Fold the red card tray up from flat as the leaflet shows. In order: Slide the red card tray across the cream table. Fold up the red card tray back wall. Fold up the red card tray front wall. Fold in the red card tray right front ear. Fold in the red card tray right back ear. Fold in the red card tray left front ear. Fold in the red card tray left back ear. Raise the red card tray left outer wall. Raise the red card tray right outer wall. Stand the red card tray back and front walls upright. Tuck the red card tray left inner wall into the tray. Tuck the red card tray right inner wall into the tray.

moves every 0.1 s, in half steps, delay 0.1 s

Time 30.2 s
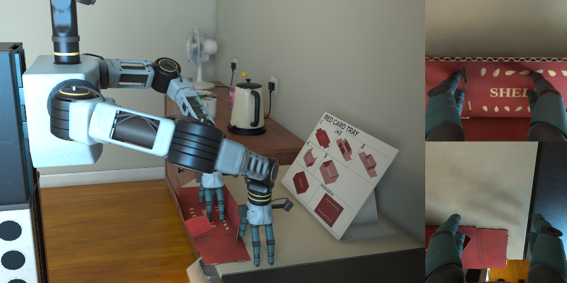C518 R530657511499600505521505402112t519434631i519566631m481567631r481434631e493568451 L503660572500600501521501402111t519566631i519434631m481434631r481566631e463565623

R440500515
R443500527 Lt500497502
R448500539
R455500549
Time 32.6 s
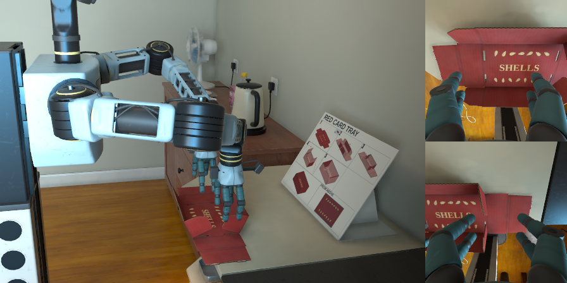C518 R513637531499600503522503402066t518460631i519542631m481542631r481458631e496558459 L493638580498600500520500402111t518565631i519435631m481434632r481566632e454552637

R468498617496500499500t500499500m500499500r500501500 L389510580493498510500t500501500
R469510605497500497500 L389512580493498510500
R478540575499500499500 L390512578493498510500
R488572543 L390514578493498510500e378528568
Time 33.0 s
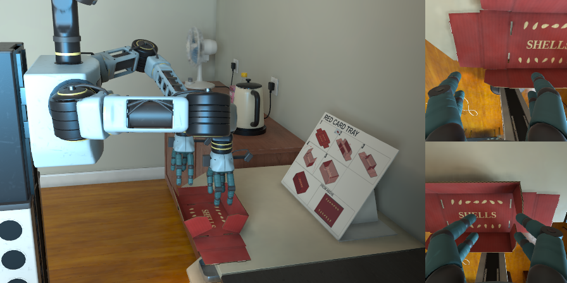C518 R508639550500600500521500402065t518459631i519540631m481541631r481459631e498560478 L474640594493600495522497402111t518566631i519434631m481434631r481566632e436554652

R495594517 L392514577495500509500e360546561
R497598503 L400520568496500507500e366548546
R498584496e495536509 L431542543500500497500e406546525
R500564494e496532513 L467564518504500487500e455536508
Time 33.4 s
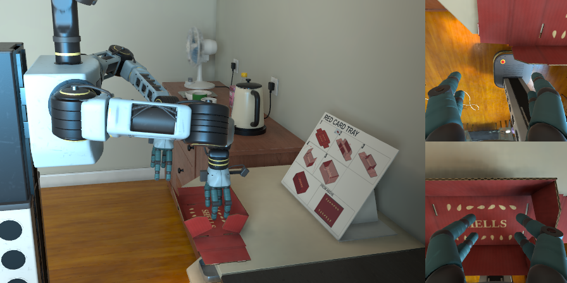C518 R508655552500600500521500402065t518459631i519541631m481541631r481459631e498568483 L458644606491599492522494403111t518566631i519434631m481434631r481566632e413561661

R500548494 L496576504506500481500e496534499
R501536496 L516568504505500483500e514524497
R500520497 L534544507504500487500
R500518497 L551522509
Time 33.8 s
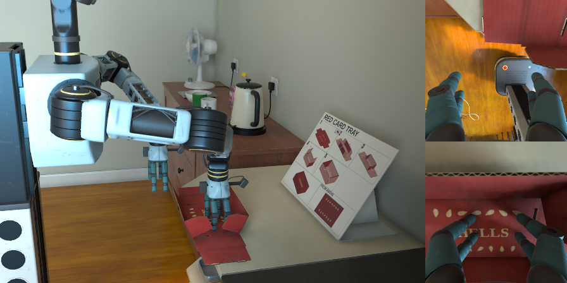C518 R508660552500600500522500402065t518459631i519541631m481541631r481460631e497571484 L459656607500600495521495402111t518566631i519434631m481434631r481566632e414566660

L563508511
L567500510
Rr500498501 L564498507
L562498503
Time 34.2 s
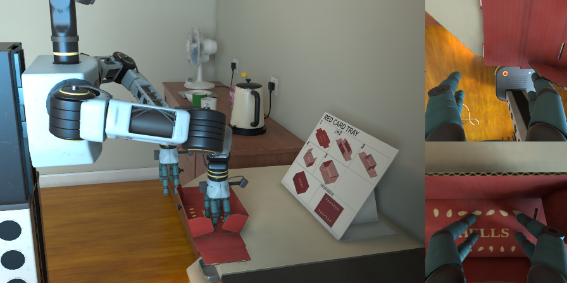C518 R508660552500600500522500402066t518460631i519541631m481542631r481460631e497571484 L470657609501600495521495402111t518566631i519434631m481434631r481566632e421566658

Rm500499501 L559500495t501500499
Rt500498501 L556500486
Rr500497501 L553498478
L548498468e553498475
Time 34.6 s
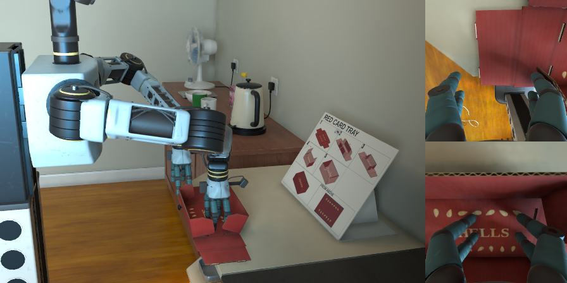C518 R508660552500600500522500402065t518460631i519541631m481542631r481460631e497571484 L480657607501600495521495402111t519565631i519434631m481434631r481566632e430566655

L543498458e551500474
Rm500499501 L537498450t500501500e551502471
L529500442e550502469
Rr500497500 L519500438r500501499
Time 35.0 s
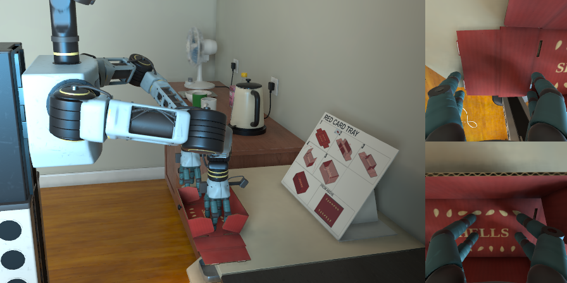C518 R508660552500600500522500402065t518460631i519541631m481541631r481460631e497571484 L487657600501600495521495402111t519566631i519434631m481434631r481564633e439566650

Rt501498500i500499501r500496500 L502500439
L492498447r500504498
Rm500499501 L490500466r500504498
Rt500498500m500499501
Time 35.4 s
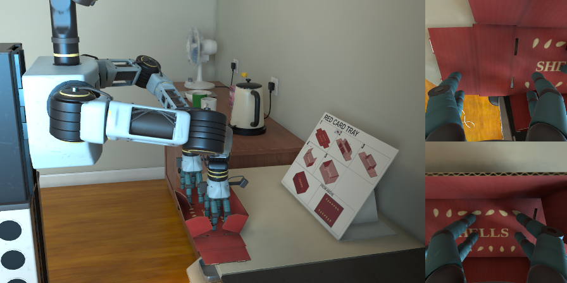C518 R508660552500600500522500402066t519459631i519541631m481541631r481459631e498571484 L487657590501600495521495402111t519566631i519434631m481434631r481565631e444567646

hold
Lr500502499
hold
Rr500496500
hold
Ri500501500 L500500497
hold
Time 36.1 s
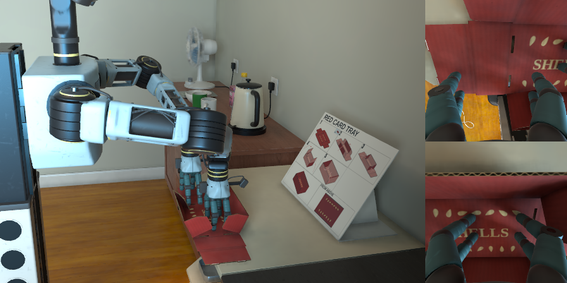C518 R508660552500600500522500402066t519459631i519541631m481541631r481459631e498571484 L487657590501600495521495402111t519566631i519434631m481434631r481567630e444567646

Lr500499500
Rm500499500 L501500499
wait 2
Rr500496501
L502500510r500500501
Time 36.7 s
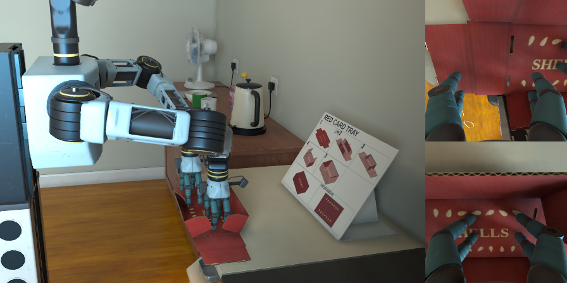C518 R508660552500600500521500402066t519459631i519541631m481541631r481459631e498571484 L487657589501600495521495402111t519566631i519434631m481434631r481566630e445567646

L503492535
Rm500499501 L504482564
L502468581
L504454585r500499500
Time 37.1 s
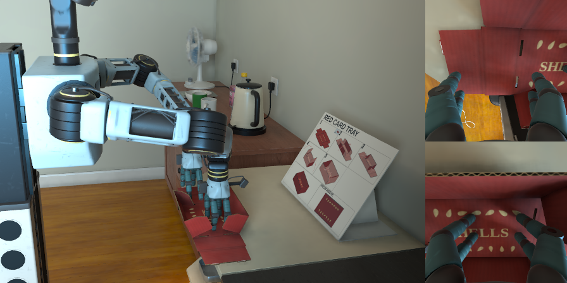C518 R508660552500600500522500402066t519458631i519541631m481541631r481459631e498571484 L487654598501600495521495402111t519566631i519434631m481434631r481567631e439565651

Rt500499500 L520438578
L544434570
L576448556
L600470545e546488474
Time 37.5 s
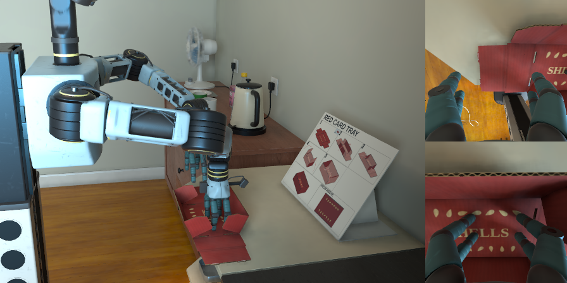C518 R508660552500600500522500402066t519458631i519541631m481541631r481459631e498571484 L493643611502600495521494402111t519566631i519434631m481434631r481566631e433562654

L615490537
L619498533
L620502531
L607510528
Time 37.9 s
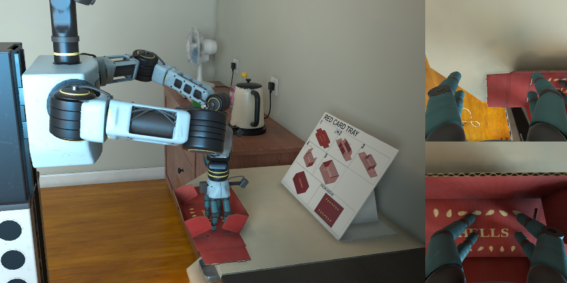C518 R508660552500600500522500402066t519458631i519541631m481541631r481459631e497571484 L514642618500600494521495402111t519566631i519434631m481434631r481566631e446562646

Rt500500499 L572536517
Rt500500499i500501501 L531564507
Rt500501500 L500578500
Rr500495500 L483572495
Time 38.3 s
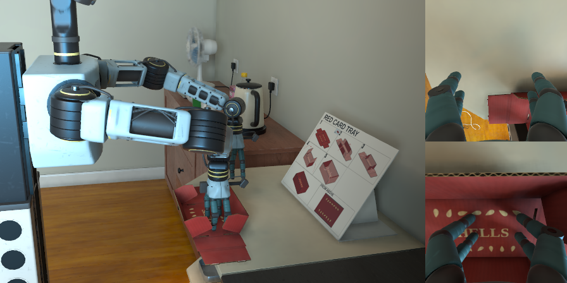C518 R508660552500600500522500402066t519459630i519541631m481541631r481459631e497571484 L522650621500600495521495402111t519566631i519434631m481434631r481566631e452568639

L463548490
L448524485
L437508486
L437502483
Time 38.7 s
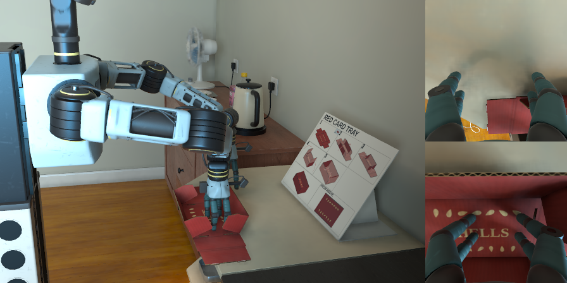C518 R508660552500600500522500402066t519459631i519541631m481541631r481459631e497571485 L514657619502600495521495402111t519566631i519434631m481434631r481566631e448569643

L440500480e467484530
L445502477e474486522
Rm500498500 L451502471e479490516
L455500467r500501500e488490510
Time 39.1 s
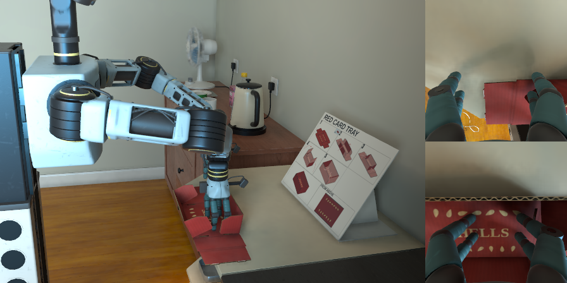C518 R508660552500600500522500402066t519459631i519541631m481541631r481459631e497571485 L504657615502600495522495402111t519566631i519434631m481434631r481565631e442567648

L461500459e492496506
L468500452e500500500
L479500443e510504492
L489502438e519504485
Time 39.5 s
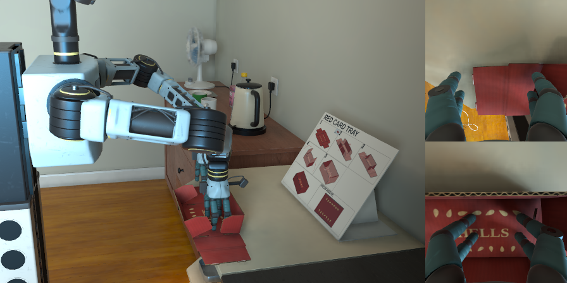C518 R508660552500600500522500402066t519459631i519541631m481541631r481459631e497571485 L498657607502600495521495402111t519566631i519434631m481434631r481565632e442567648

Rt500499501 L499500436e530504476
L510500436e534504472
L523500442e541502464
Ri500501500 L529500453e537502466
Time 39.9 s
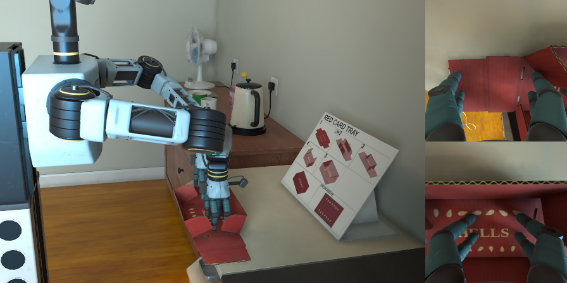C518 R508660552501600500522500402066t519459631i519541631m481541631r481458631e497571484 L499657596501600495521495402111t519565631i519434631m481434631r481566631e448567644

L523500472e524502476
Ri500501500 Lt499502500e508504491
Rm500498501
hold
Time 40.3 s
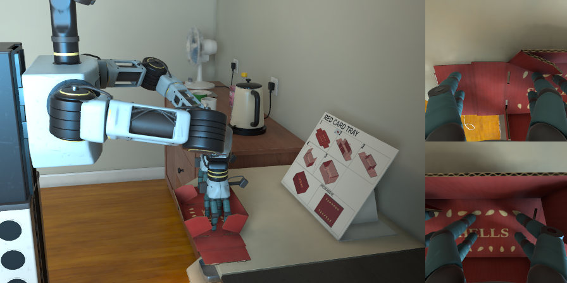C518 R508660552501600500521500402066t519459631i519541631m481541631r481457631e497571484 L502657593501600495521495402111t518567631i519434631m481434631r481566631e451568641

hold
Rr500499500
L498498509t501491500i500509500m500508500r500491500
Rt500499500r500501500 L483490536t501487500i500512500m500512500r500488500
L470482565i500512500
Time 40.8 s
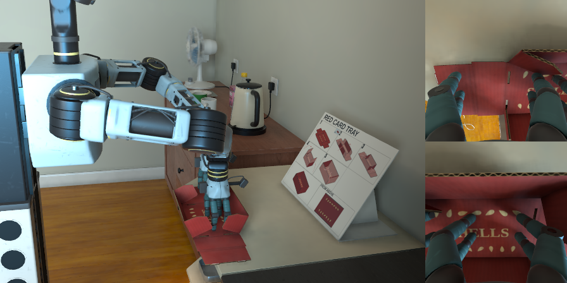C518 R508660552500600500521500402066t519459631i519541631m481541631r481456631e497571484 L502656593501600495521495402107t518562632i519438631m481438632r481562632e449567642

Rr500502500 L461474587t500490499i500511499m500510499r500490499
L453472590497500500500t500490500i500511500m500510500r500490500
Rm500497501r500503500 L431478575487500499500t500489500i500511500m500511500r500489500
Rt500499500 L410486554476500497500t500495500i500505500m500510500r500490500
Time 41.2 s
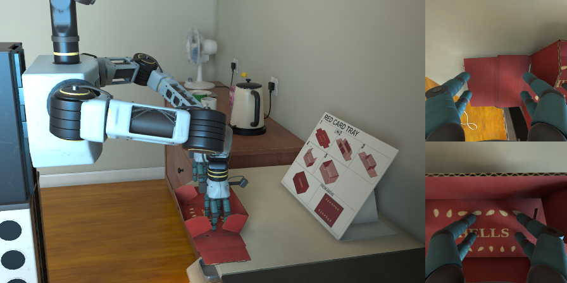C518 R508660552500600500521500402066t519459631i519541631m481542631r481456631e497571484 L494652608502600494521494402079t519548631i519452631m481451631r481549631e435564653

Rr500504500 L398496529464500494500t500496500i500505500m500504500r500496500
L401508510460500493500t500497500m500503500r500496500
Rr500505501 L416526497459500492500t500495500i500507500m500505500r500494500
Rm500496501 L435548492461500492500t500499500i500501500m500500499r500499500
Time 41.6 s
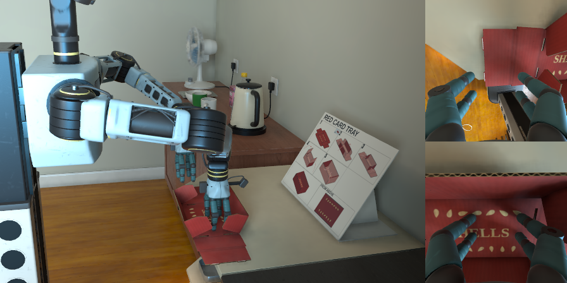C518 R508660552500600500521500402066t519460631i519542631m481542631r481457631e497571485 L477651613506596473520473406068t519542631i519458631m481457632r481542631e412566661

Ri500499500r500505501 L461566492470500494500m500501500r500499500
Rt500498500r500506500 L485568489479500497500t500501500r500501500
L501546482i500499500
Rr500507500 L507520471494500500500e524504498
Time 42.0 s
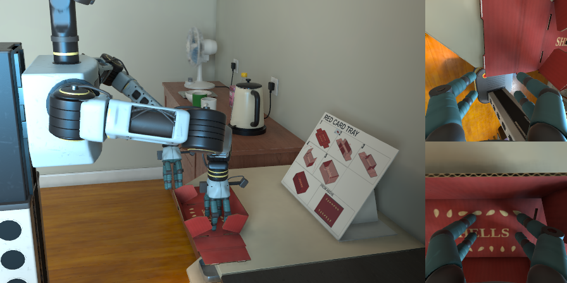C518 R508660552500600500521500402066t519460631i519542631m481542631r481457631e497571485 L471662611510590457519456412066t519541631i519459631m481459631r481541631e410569661

Rm500495500 L507502466e524496498
Rm500495501r500507501 L507492466e518496498
Rr500508501 L505474477
Rt500498501 L502456486
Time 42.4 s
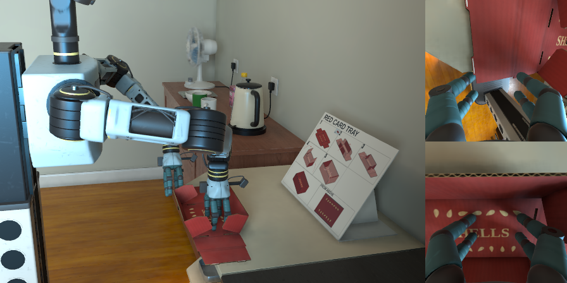C518 R508660552500600500521500402066t519459631i519542631m481542631r481457631e497571485 L472662605509589455519454413066t519541631i519459631m481459631r481541631e413569660

Ri500498501 L502438489
Rt500498501m500494501r500509501 L503430481
Ri500498500r500509500 L507422471503500500500i500501500
Rt500497500m500494500 L510420460504500501500
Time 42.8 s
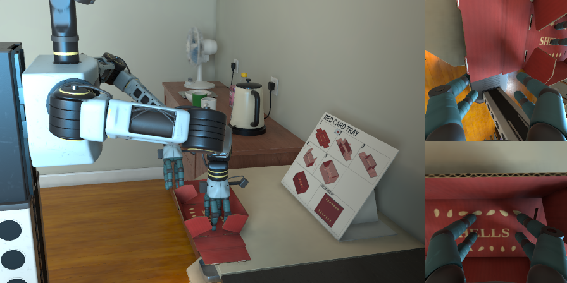C518 R508660552500600500521500402066t519459631i519542631m481542631r481458631e497571484 L472652603510589456519455413067t519541631i519458631m481459631r481541631e409566661

L512422449507502501500
Ri500498500m500494500 L514428437509502502500i500502500
L515436427510500504500e559478492
L516446420510500504500e573476485
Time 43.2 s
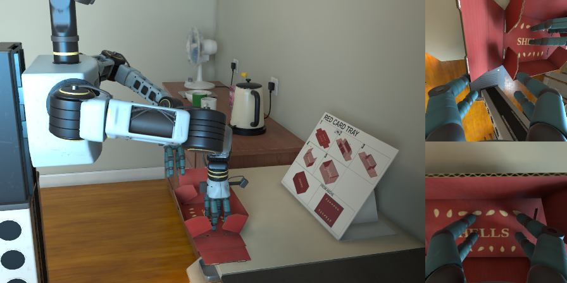C518 R508660552500600500521500402066t518459631i519541631m481542631r481459631e497571484 L474638594509591460519459411067t519541631i519458631m481459631r481541631e414563660

Rm500493501 L518458416511500502500i500503500e588472475
L519470414511500502500e593476469
L518482416511500502500
Ri500497501 L518492419509500502500i500503500
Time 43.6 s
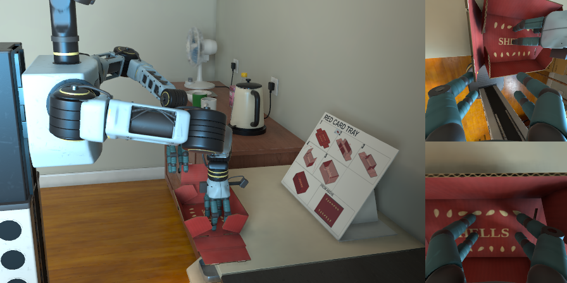C518 R508660552500600500521500402066t518459631i519541631m481542631r481459631e497571484 L477631580507594467520466408067t519541631i519458631m481459631r481541631e431559655

L514500429507500501500
L510504444504500501500i500504500
Rm500493500 L506504467
Ri500498500
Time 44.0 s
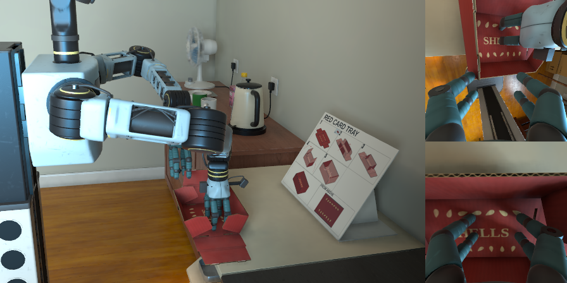C518 R508660552500600500521500402066t518459631i519541631m481541631r481459631e497571485 L480631568506596471521471407067t519541631i519458631m481459631r481541631e442558648

hold
Rr500507500 L501500499
hold
Rt500496500i500500501m500495501r500505500 L500498508i500505500
Rt500495500i500501501m500496501r500504500 L492494539
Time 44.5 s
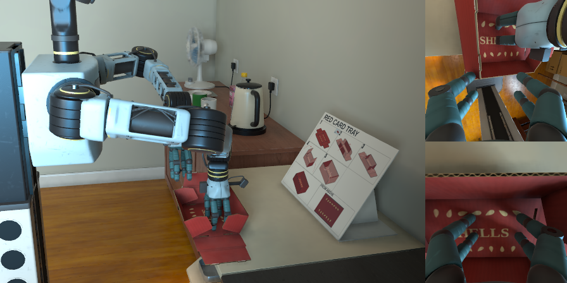C518 R508660552500600500521500402066t518458631i519541631m481541631r481459631e497571484 L480631568506596471520471407067t519541631i519458631m481459631r481541631e442558648

Ri500501500 L486492571
Ri500502500m500497500 L482496594
Rr500503500 L480502599i500502500
Ri500503500 L480500590i500501500
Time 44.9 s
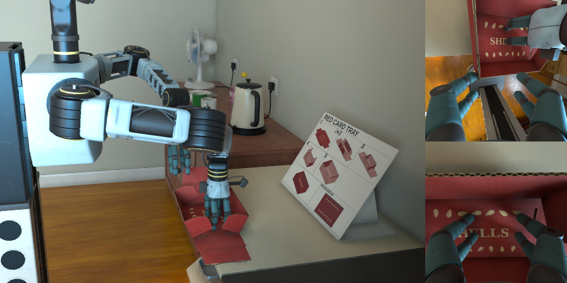C518 R508660552500600500521500402069t518456631i519541631m481541631r481459631e497571485 L478630580507595471520470407063t519541631i519462631m481459631r481541631e428559656

R498504496m500498501r500502501 L485486570i500499500
R498462496 L492454539i500498500
R500416497i500503501r500501501 L506436503504500501500i500497500e499474499
R500376497t500501500i500501500m500501500r500499500 L537448463507500501500e560466479
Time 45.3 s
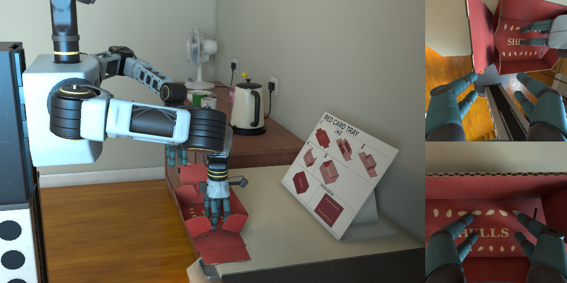C518 R508657552500600500521500402073t518454631i519543631m481540632r481460631e498568483 L476626591506595471521470407064t519541631i519461631m481459631r481541631e418558659

R494372486501500501500t500502500m500503500r500497500 L567478436510500501500
R483398457509500502500t500503500 L589500421511500502500
R473432423514500505500t500502500r500497500 L596506419511500502500
R461466394522500506500 L594510418511500502500
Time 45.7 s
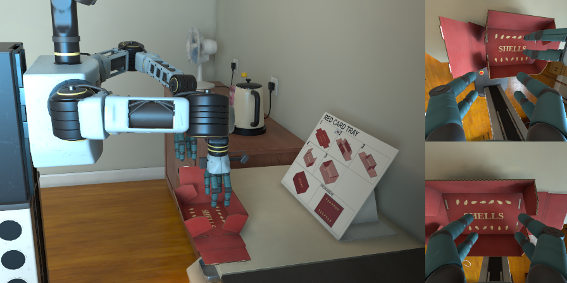C518 R506637549500600503521503402072t518456631i519544631m481542632r481458632e498558471 L487622581505597476521476405066t519541631i519459631m481459631r481541631e439553650

R453488376526500507500 L586518421513500501500
R448500371529500507500 L569540436513500501500
R450508371530500509500 L549564455514500499500e567516423
R458522374527500509500e393524348 L526586478516500501500e547526443
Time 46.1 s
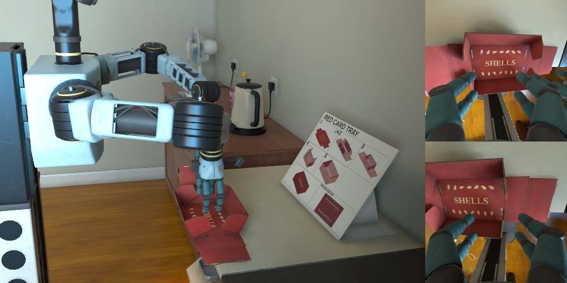C518 R499634528497598519521519404071t518457631i519544631m481543632r481457632e488560441 L502626569502599484521484404066t519541631i519459631m481459631r481541631e455555635

R469542380523500507500e387526372 L511594491516500501500
R487566393519500506500e405522411 L500598497514500502500
R502586409516500504500 L497600500513498501500
R508594435513500504500 L497596500513500501500
